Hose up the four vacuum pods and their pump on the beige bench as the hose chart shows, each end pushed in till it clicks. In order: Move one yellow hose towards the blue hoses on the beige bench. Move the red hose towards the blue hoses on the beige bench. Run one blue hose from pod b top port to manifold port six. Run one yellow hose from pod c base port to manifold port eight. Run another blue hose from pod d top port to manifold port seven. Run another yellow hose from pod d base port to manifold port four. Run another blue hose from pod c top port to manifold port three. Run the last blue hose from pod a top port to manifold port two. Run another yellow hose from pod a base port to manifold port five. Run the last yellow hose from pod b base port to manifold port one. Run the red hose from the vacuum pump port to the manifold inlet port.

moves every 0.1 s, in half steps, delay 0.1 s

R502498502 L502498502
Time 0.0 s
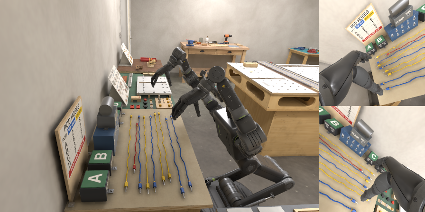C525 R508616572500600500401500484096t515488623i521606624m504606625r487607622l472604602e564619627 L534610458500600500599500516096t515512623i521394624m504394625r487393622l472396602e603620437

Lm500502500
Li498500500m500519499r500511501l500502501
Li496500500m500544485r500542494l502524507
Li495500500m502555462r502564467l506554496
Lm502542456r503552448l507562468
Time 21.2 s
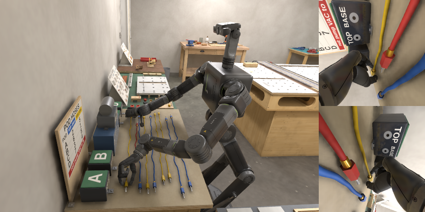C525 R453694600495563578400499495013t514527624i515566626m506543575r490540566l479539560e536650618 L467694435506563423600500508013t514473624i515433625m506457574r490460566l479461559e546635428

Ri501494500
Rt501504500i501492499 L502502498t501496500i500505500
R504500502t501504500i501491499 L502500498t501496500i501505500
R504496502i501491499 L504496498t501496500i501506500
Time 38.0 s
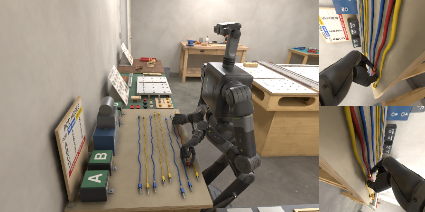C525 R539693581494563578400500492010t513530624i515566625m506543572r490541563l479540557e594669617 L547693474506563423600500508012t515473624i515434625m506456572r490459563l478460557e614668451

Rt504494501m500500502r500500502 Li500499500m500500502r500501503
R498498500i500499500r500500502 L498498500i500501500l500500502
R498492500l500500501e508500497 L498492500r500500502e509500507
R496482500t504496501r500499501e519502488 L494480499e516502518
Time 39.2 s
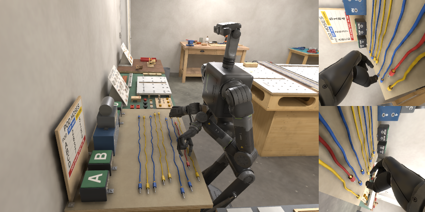C525 R534679580494563577400500492014t515527625i515567625m506543574r490540566l479539560e601672606 L542678474506563423600500508014t515474624i515433625m506456574r490460566l479461560e619671465

hold
hold
R496500500
R494500499 L494500497
hold
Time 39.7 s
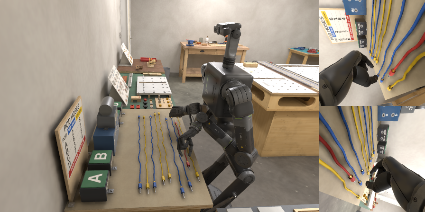C525 R534679580494563577400500492014t515527625i515567625m506543574r490540566l479539560e601672606 L542678474506563423600500508014t515474624i515433625m506456574r490460566l479461560e619671465

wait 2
L498500502
Lt500505501i499494502
Lt500517502i499481502
Lt500530501i500471501
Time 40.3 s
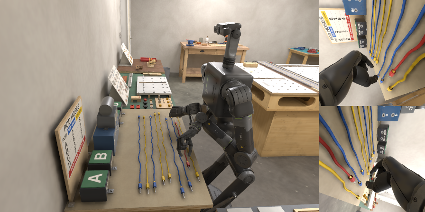C525 R533679580494563577400500492014t515527625i515567625m506543574r490540566l479539560e601672606 L541679474506563423600500508018t515476625i515429626m506456574r490460566l479461560e618671465

Lt500532498i501469497
Lt500523496
hold
hold
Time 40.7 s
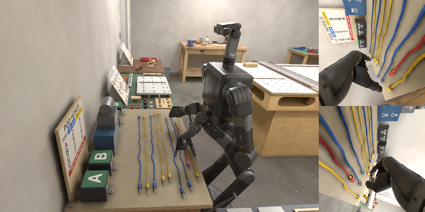C525 R533679580494563577400500492014t515527625i515567625m506543574r490540566l479539560e601672606 L541679474506563423600500508066t515508624i515397625m506456574r490460566l479461560e618671465

hold
hold
Rt500499500i500502501
Rt499491501i499511502
Rt499477501i499525501
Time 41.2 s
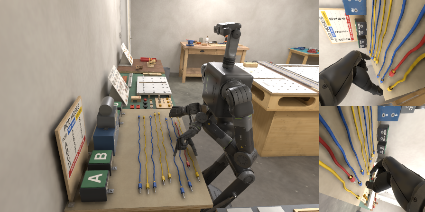C525 R533679580494563577400500492015t515526625i515568626m506543574r490540566l479539560e601672606 L541679474506563423600500508072t515512623i515395624m506456574r490460566l479461560e618671465

Rt500467499i500532498
Rt501470497i501527496
hold
Rt500492498
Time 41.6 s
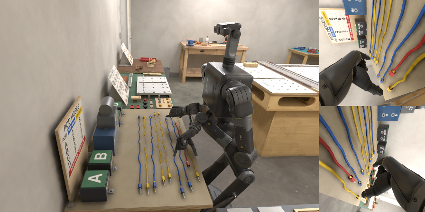C525 R533679580494563577400500492065t515493624i515602624m506544574r490540566l479539560e601672606 L541679474506563423600500508072t515512623i515395624m506456574r490460566l479461560e618671465

hold
hold
R477496505t500507502i500493502e501502490 L480496486t500492502i500502501
R456494513t500513502i500486502e498504482 L461494469t500486502i500507502
R435492521498500500500t500515500i500483496e480506486 L443492455t501484500i500511502
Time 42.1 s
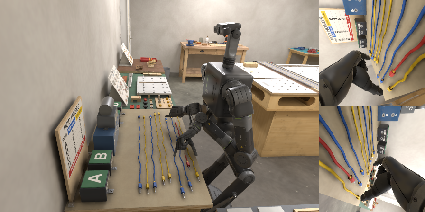C525 R532678580494563577400500492070t515489623i515604624m506544574r490540566l479539560e601672605 L540678473506563423600500508070t515511623i515395624m506456574r490460566l479461560e618671465

R427492524t500512496i500487493 L435492450502498500500t500487495i500512501
R420492527t500509491i500489486 L431490450t500489488i500511495
R420492527498500500500t501511484i501489486 L431490448t501489484i500509491
R422492527t501509486i501489490 L431492448502500500500t501491487i500510484
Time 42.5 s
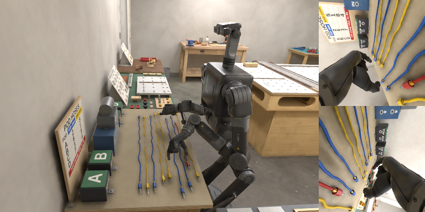C525 R519677585494564577400500492042t515507621i515584617m506544574r490540566l479539560e594673603 L528677464507564423600500509043t515492619i515410625m506456574r490460566l479461560e609672462

R425494526496498502500t501511490i501490496 L431494448504498500500t501489492i501510486
R423494525496498502500t501511496i501494499 L431494448t501490497i501510491
R422496527t501511499i501495500 L431496448504498502500t500495499i501510497e448496476
R422498527496500500500t500503500i500496500 L431498448504498502500t500499500i501506499e449494474
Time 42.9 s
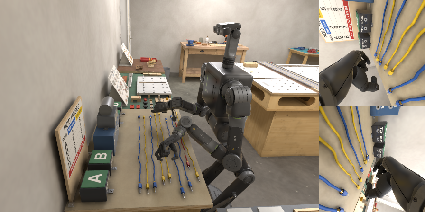C525 R503676590494565576400500492022t517520607i517571608m506544574r490540566l479539560e584673603 L515676454508565425599499510024t517479606i516424608m506456574r490460566l479461560e598673459

R422502527496498500500i500497500 L431500448504496502500i501505500e450492478
R423504525494498499500t500498500 L433504448504496500500i500504500
R423508525494498501500t500502500e450488512 L433508448506498501500t500499500
R425512526494498501500t500501500i500498500 L433512450506498501500t500496500i500502500
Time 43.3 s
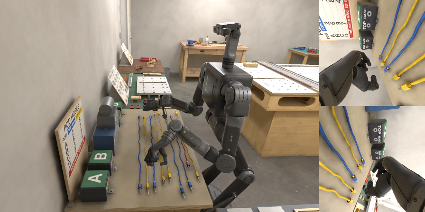C525 R488677596494567574400501491017t517523607i517567608m506544574r490540566l479539560e573672604 L501676443510567426599500513019t517477606i517431608m506456574r490460566l479461560e587671455

R429518526494498501500t500506498i501493498m500500498r500500498l500500498 L435518450506496503500
R435528523492498499500t500501500i500499500m500500501r500501500l500500499 L443528455506496503500t501497499i501504499m500500499r500500499l500500499
R445538520494498499500t501502500i500502500m500500501r500500501l500501500 L454538463506496503500t500499500i500501500m499500500r499500500
R466540512496498502500t500500501r500500501l500500501 L470540476t500498499i500503499m500500499r500500499
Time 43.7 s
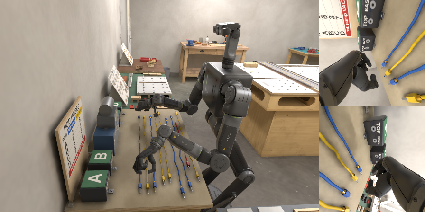C525 R473681601494570571400500491011t517527606i518563607m506543573r490540565l479539559e564670606 L488681434511570430599500516014t517474606i517434608m506456574r490460566l479461560e579669453

R483536506498498502500 L485536488502498502500t500499500i499498500m500500501r500500501
R496522502 L496520498r500500501
Lr500500501
hold
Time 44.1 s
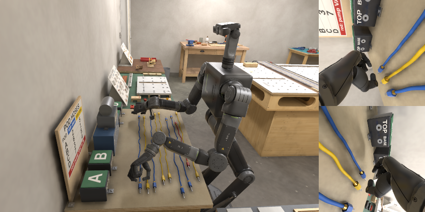C525 R468688602493572569401500490013t517528607i518567607m506544575r490540566l479539560e563669606 L484688430512571431598500517012t517472606i517434607m506456574r490460566l479461559e577669453

hold
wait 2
R502498502
R504496502 L504498500
hold
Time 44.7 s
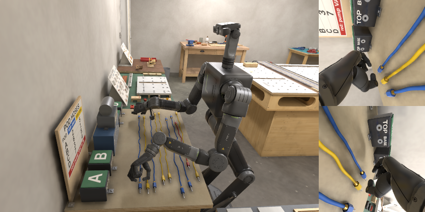C525 R468688602493572569401500490013t517528607i518567607m506544575r490540566l479539560e564670606 L484688430512571431599500517012t517472606i517433607m506456575r490460567l479461559e577669453

R504498500
hold
hold
hold
R500512498500496500500 L500512500500510500500
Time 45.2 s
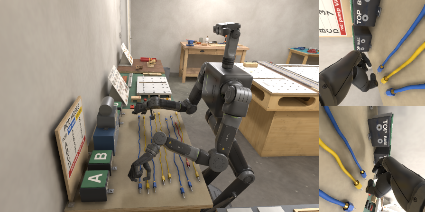C525 R469688603493572569401500490013t517528607i518567607m506544575r490540566l479539560e564670606 L484688430512571431599500517012t517472606i517433607m506456575r490460567l479461559e577669453

R499526494500494500500 L500526500500520500500
R498530496500494500500 L498528498500518500500
R494522497500496500500 L494522499502510500500
R484514498500494500500 L484514498500506500500
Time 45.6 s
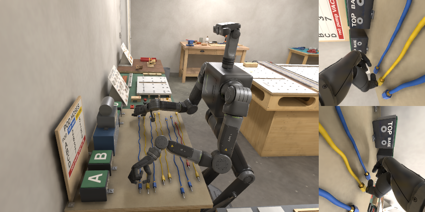C525 R468692602490572569401500486013t517528607i518567607m506544575r490540566l479539560e565670607 L484692430505571430600500507012t517472606i517433607m506456575r490460567l479461559e581669450

R474512497498492500500 L474512499500508500500
R468510496498490500500 L470510499500508500500
R472508497500492500500 L472508499500508500500
R488506499 L490506499500504500500
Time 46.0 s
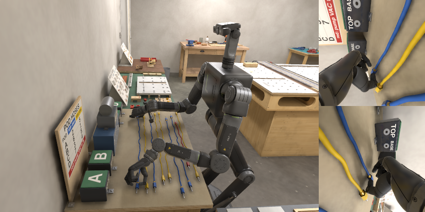C525 R463695601487572568402500481013t517527607i518567607m506544575r490540566l479539560e563669607 L479695430502572430600500503013t517472606i517433607m506456575r490460567l479461559e578668450

R506502499500500502500 L506502499500500500500t501501501
R512502501 L512502501
R510504501500498500500 L508502501500502502500
L504504502
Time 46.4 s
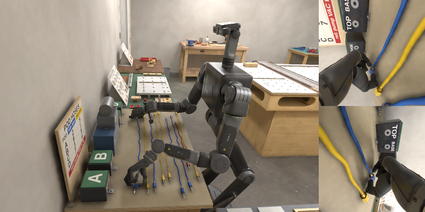C525 R463696601486572568402500481013t517527607i518567607m506544575r490540566l479539560e563669607 L479696430502572430600500502013t518473607i517433607m506456575r490460567l479461559e578668450

L502502500500502500500
hold
Ri500499500
Rt501499500
Rt501505500i500495500 Lt500495500i500505500
hold
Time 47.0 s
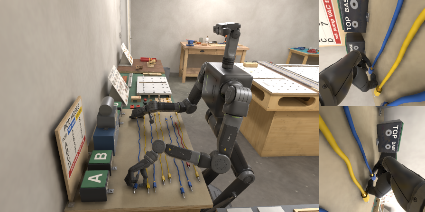C525 R463696601486572568402500480013t517527606i517567607m506544575r490540566l479539560e563669607 L479696430501572430600500501013t517473606i517433607m506456575r490460567l479461559e579668449

Ri501495500 Li501505500
Ri501495500 Li501505500
hold
Rt500497500i500499500 Lt501501500i499500500
Rt501507496i501492496m500500498r500500498l500500499 Lt501493496i501508496m500500498r500500498
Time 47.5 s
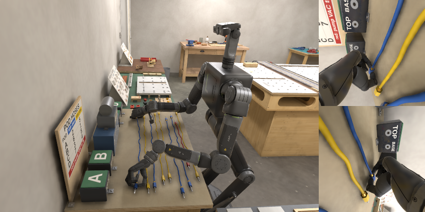C525 R463696601486572568402500479006t517532607i518561608m506543574r490540566l479539560e563669607 L479696430500572430600500501006t517468607i518439608m506456575r490460567l479461559e579668449

Rt502517490i503484489m500500497r500500497l501500497 Lt502483491i503516490m500500497r500500497l500500498
Rt503523486i505479485m500500497 Lt503477486i505522485m500500497l501500497
Rt502519489i504481487m500500497r500500497l501501497 Lt503479487m500500497r500500497
R500498500t502519489i503480487m500500497r500500497l501500497 L500496502t503478487i503522485m500500497r500500497l501499497
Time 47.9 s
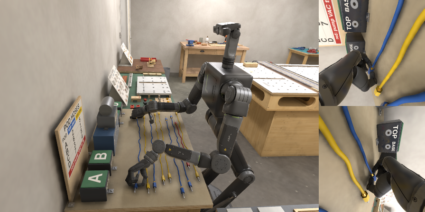C525 R463696601486572568402500480002t518534604i519559606m506544572r490540564l479539557e563669607 L479696430500572430600500501002t517466605i520441607m506456572r490460564l479461557e579668449

R500490500t501515492i503483490m500500497 L500490502t502482490i503519489m500500497r500500497
R500480500t501511494i503487492m500500497r500500497l500500498 L500480502t501486493i503516492m500500497r500500497l500500498
R500470502t500506497i501491495m500500497l500500498 L500470500t500491495i501512493m500500497r500500497l500500498
R500462500t500506497m500500497r500501497l500500498 L500460500t500492496i502511494m500500497l500500498
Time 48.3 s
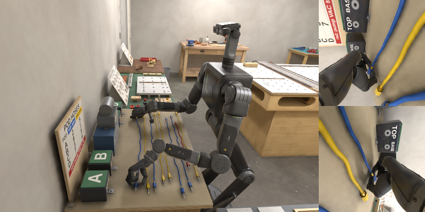C525 R463695601486572568402500479002t518535605i519559607m506544568r490540560l479539554e563669607 L479695430501572430600500501001t518465605i519441608m506456568r490460561l479460554e579668449

R500454498m500500497r500501497l500501498 L502454502m500500497r500499497l500499498
R500460498 L502460502
Rm500501498r499501498 L500476502m500499498l500499499
R502492500 Lm500499498r499499499l500499499
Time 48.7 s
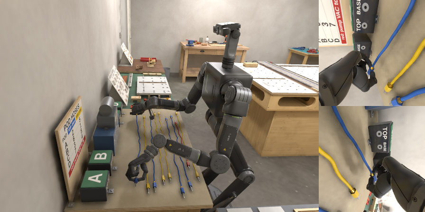C525 R463687600486572568402500479002t518534605i518559607m506544565r491541557l479540552e561668608 L479687430500572430600500500002t518466606i520441608m506456565r490459557l479460552e578667448

Rr499502499l500501499
hold
R506496501 L506494501r500498499l500499500
R528476503500496500500 L526476505500504500500
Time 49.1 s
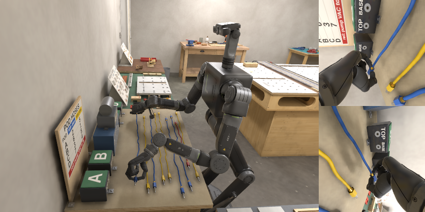C525 R463686600486572568402500479003t518534605i518559607m506545563r490543556l478541551e561668608 L479686430500572430600500501003t518466606i520441608m506455563r490458557l478459551e577667448

R554452506500492500500 L551452510500508500500
R578428505500488500500e541498545 L575428513500512500500
R593416501500484498500t500509495i502489494 L587416516500516498500t501488494i501513492e558488454
R596408489500478498500t501511494i503487492 L589408518498524496500t502485492i502515490
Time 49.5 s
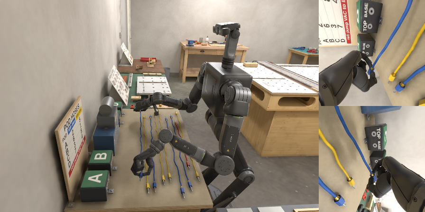C525 R472679601483572567403500475003t518534605i518559607m506545563r490543556l478541551e567669612 L487679432497572430600500496002t518466606i520441608m506455563r490457556l478458551e584667445

R591408476500472496500t500514492i503485490 L583408517498530496500t502483490i502517488
R576418452503460494500t501516491i504483489 L568418518500542496500t503481489i503519487
R556436430503450494500t501518489i504481487 L550434518501552494500t502479487i505521485
R523464404501444494500t502519488i504480486 L512462521499558494500t502478486i505522484
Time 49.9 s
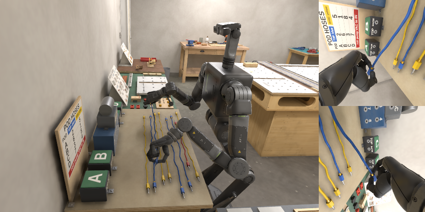C525 R489661596470572563410502456002t518535605i519559607m506545563r490543556l478541551e572667620 L503661435484571432597499475002t519465605i518442607m506455563r490457556l478458551e595662433

R495490389500444496500t502523487i505477485m500501499 L475490525500558496500
R467504380500448496500 L446506528500554498500
R453510382498452498500 L434512529502550498500
R443512383496454498500 L430512530502546498500
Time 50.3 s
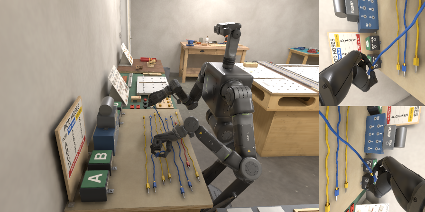C525 R490657575451572549432504427002t519535606i518558608m506545563r490543556l478541551e565667617 L500657441461572442580496441002t519465605i518442607m506455563r490457556l478458551e599653422

R440514387496456498500 L428514530502544498500
R440516389496458498500t501523485i505477482 L428514532502544500500e449482486
R438518390496456500500 L426516530504546500500e447484492
R436522392496454498500 L426522530504548498500
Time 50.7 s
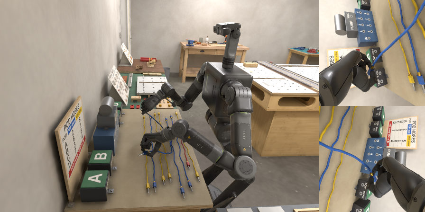C525 R478660551441574532457505410002t519535606i518558608m506546562r490543556l478541551e553665609 L486660447446573457558495419002t519465605i518442608m506455563r490457556l478458551e590649418

R435530396494452497500 L424528528506548499500
R438550408493452491500e449476470 L427550522507550493500
R442574425491452487500e455476475 L434572517509550489500
R450590444492456481500e459476475 L444588514508544485500
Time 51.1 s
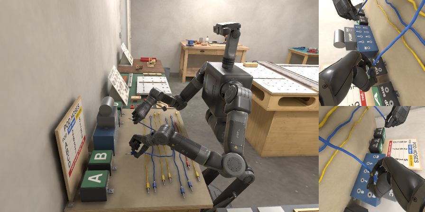C525 R465667530436576511487503401002t518535606i519558608m506546562r490543556l478541551e542660602 L471667453438575478529497404002t519465605i518442608m506455563r490457556l478458551e577646418

R458592459494464479500e456470481 L454590511508536483500
R465574474496478483500e455466485 L461574508504522484500
R467554486497488488500e464470484 L467552504502512486500
R478526496499496492500 L482524502t501479487i505522483
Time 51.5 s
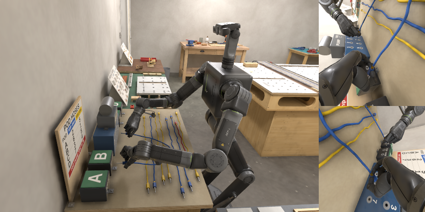C525 R456684520446584494511501401002t518535606i519558608m506546562r490543556l478541551e533655598 L461685455444583498504500400002t519465605i518442608m506455563r490457556l478458551e562647426

hold
R502498502t502521487i505478483l500501500 L502498500500500500500t501480488i505521484
Rt501517491i504481487m500500499r500501499l500501499 Lt500484492i504518488m500499499r500499499l500500499
Rt500512494i503485490m500500498r500501498 L502496502t499489495i503514491m500499498r500499498l500499498
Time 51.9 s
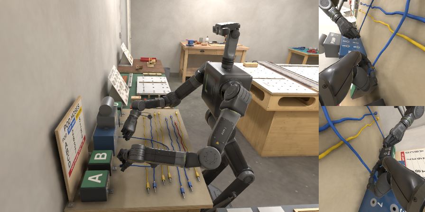C525 R454688519449586493513500401002t518535606i519558608m506546562r490543556l478542551e531652596 L458688456447585499502500400002t519465605i518442608m506455563r490457556l478458551e558646428

Rt500509496i503488493m500500499r500501499 Lt499492497i503511493l500500499
Ri503488492 Lt499492496m500501500r499500500
R500498502m500500501l500500501 Lm500500501r500500501
hold
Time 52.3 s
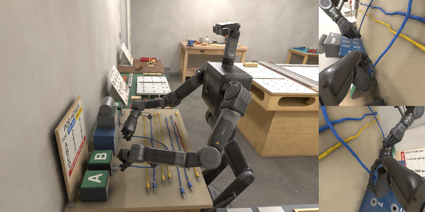C525 R454688519449586493513500401002t517534606i524558608m506546561r490544555l478542550e531652596 L458688456447585499502500400003t517466606i522442608m506454561r490456554l478458550e558646428

Ri495490494r500500501
Rt503510495
hold
Lt502491496i497510493r500501500l501500501
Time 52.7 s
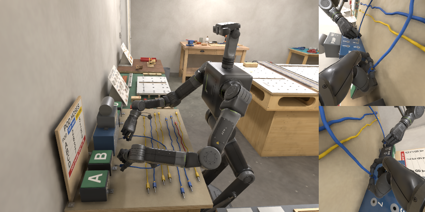C525 R453688519449586493513500401003t516534606i522558608m506546562r490544556l477542551e531652596 L458688456447585499502500400003t516466606i523442607m506454562r490456555l478458550e558646428

R502498502
R502500502501498494500 L502496502500492504500
R504502502502498484500 L500496502499484510500
R504502502502500478500t503510495i500488493 L502498502499480512500
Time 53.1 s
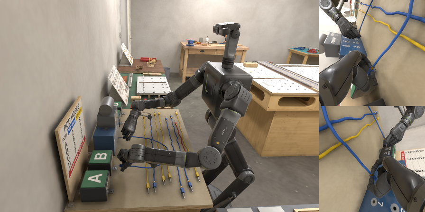C525 R454688519450586493513500401003t517534606i521558608m506546562r490544556l477542551e530652596 L458688456446584498504500400003t518466606i518442607m506454562r490457556l478458551e558646428

R506502501503500476500 L500496504499480512500
R504502502502500478500 L500496504499478512500
R504502502502498478500 L500496504499478512500
L502498502499486510500
